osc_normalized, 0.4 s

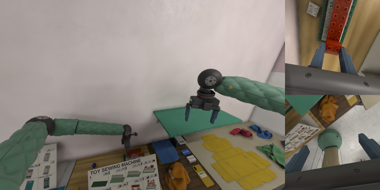R 611 -200 580, 0 0 -100, 0 -100 0, 110. L 742 252 127, 0 0 -100, -93 -38 0, 30. Base. Camera 159 15 872, 92 16 -36, 17 -99 0

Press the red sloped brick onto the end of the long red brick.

[-0.005, 0.005, 0.003, 0.000, 0.000, 0.000, -1.00, 0.016, -0.027, -0.029, -0.001, 0.008, -0.023, 0.68, 0.000, 0.000, 0.000]
